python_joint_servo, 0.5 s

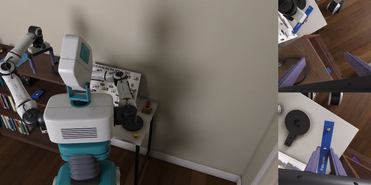R joints 94 -3 -97 70 -84 84 -106, 470 74 818, 0 1 -100, 4 100 1, 28. L joints 126 35 -105 60 -68 110 -110, 530 300 1088, 0 0 -100, -71 70 0, 128. Torso joints 259. Base. Camera -838 -190 1929, 78 -9 -61, -9 -100 4
right.servo_j([1.643, -0.050, -1.697, 1.216, -1.458, 1.468, -1.851])
right.gripper.move(0.028)
left.servo_j([2.199, 0.604, -1.829, 1.039, -1.182, 1.922, -1.913])
left.gripper.move(0.128)
torso.move(0.259)
base.move(0.000, 0.000, 0.000)

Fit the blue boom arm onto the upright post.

right.servo_j([1.824, 0.164, -1.593, 1.443, -1.321, 1.619, -1.466])
right.gripper.move(0.000)
left.servo_j([2.200, 0.605, -1.829, 1.041, -1.182, 1.921, -1.912])
